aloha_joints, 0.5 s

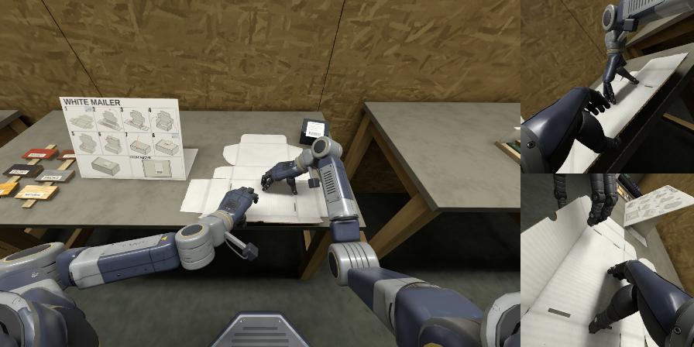R joints 1 40 -5 66 41 -94 -69, 547 -71 15, 2 3 -100, 18 98 4, 96, tips 15 -12 123, 21 105 124, 2 107 125, -13 107 122, -27 101 104. L joints 54 56 -116 124 -8 -59 70, 425 34 70, 38 -18 -91, -82 38 -42, 61, tips 15 -4 124, 21 -80 125, 4 -80 125, -12 -81 122, -28 -83 109. Torso joints 531. Base. Head 0 48. Camera 105 1 591, 67 0 -74, 0 -100 0
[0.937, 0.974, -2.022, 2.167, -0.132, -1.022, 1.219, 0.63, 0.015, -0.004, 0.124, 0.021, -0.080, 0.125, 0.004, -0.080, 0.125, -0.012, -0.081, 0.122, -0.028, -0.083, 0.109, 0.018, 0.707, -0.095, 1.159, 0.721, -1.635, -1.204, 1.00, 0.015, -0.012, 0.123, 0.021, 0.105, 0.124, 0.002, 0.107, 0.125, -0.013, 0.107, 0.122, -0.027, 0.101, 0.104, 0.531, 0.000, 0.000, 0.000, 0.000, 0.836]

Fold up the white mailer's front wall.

[0.674, 1.197, -1.729, 1.866, 0.465, -0.981, 1.029, 0.36, 0.015, -0.023, 0.123, 0.021, -0.080, 0.125, 0.004, -0.080, 0.125, -0.012, -0.081, 0.122, -0.027, -0.083, 0.109, 0.013, 0.703, -0.106, 1.113, 0.700, -1.617, -1.214, 0.92, 0.014, -0.008, 0.124, 0.021, 0.106, 0.124, 0.003, 0.106, 0.127, -0.013, 0.107, 0.122, -0.028, 0.104, 0.103, 0.530, 0.000, 0.000, 0.000, 0.001, 0.835]
